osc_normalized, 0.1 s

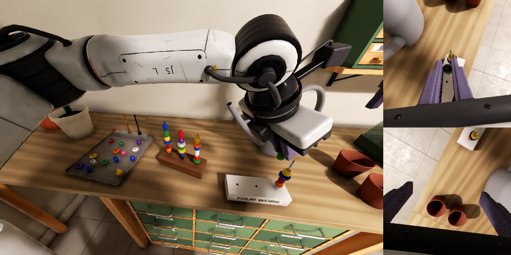R 392 -387 327, 0 0 -100, 94 34 0, 128. L 400 -191 221, 27 -54 -80, -89 -45 0, 16. Base. Head 6 35. Camera 158 9 443, 81 9 -57, 10 -99 0

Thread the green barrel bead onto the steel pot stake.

[0.000, 0.000, 0.000, 0.000, 0.000, 0.000, -1.00, -0.009, -0.040, -0.011, 0.000, 0.000, 0.000, 1.00, 0.000, 0.000, 0.000, 0.000, 0.000]
